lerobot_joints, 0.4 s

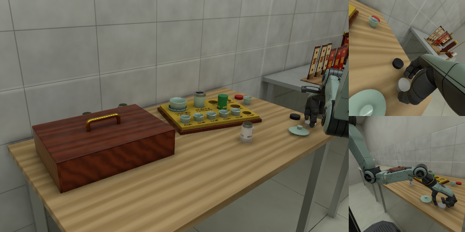R joints 65 13 89 5 -63 -8, 365 -520 28, 1 -2 -100, 54 -84 2, 53, tips 20 20 149, 30 92 150, 8 92 150, -14 48 80. Torso joints 697. Base. Camera -96 771 555, 66 -64 -40, -69 -72 3
{"j1.pos": 64.7, "j2.pos": 12.5, "j3.pos": 89.0, "j4.pos": 5.1, "j5.pos": -63.5, "j6.pos": -8.2, "grip.pos": 46, "thumb_x.pos": 19.7, "thumb_y.pos": 19.5, "thumb_z.pos": 148.7, "index_x.pos": 30.3, "index_y.pos": 92.0, "index_z.pos": 150.5, "middle_x.pos": 8.3, "middle_y.pos": 92.2, "middle_z.pos": 149.9, "ring_x.pos": -13.7, "ring_y.pos": 48.0, "ring_z.pos": 79.7, "t1.pos": 697.4, "forward.pos": 0.0, "left.pos": 0.0, "turn_left.pos": 0.0}

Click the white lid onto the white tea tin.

{"j1.pos": 64.7, "j2.pos": 12.3, "j3.pos": 87.7, "j4.pos": 5.2, "j5.pos": -61.9, "j6.pos": -8.3, "grip.pos": 46, "thumb_x.pos": 19.9, "thumb_y.pos": 19.6, "thumb_z.pos": 148.8, "index_x.pos": 30.2, "index_y.pos": 92.2, "index_z.pos": 150.4, "middle_x.pos": 8.3, "middle_y.pos": 92.2, "middle_z.pos": 149.8, "ring_x.pos": -13.7, "ring_y.pos": 48.0, "ring_z.pos": 79.8, "t1.pos": 697.4, "forward.pos": 0.1, "left.pos": 0.0, "turn_left.pos": 0.0}
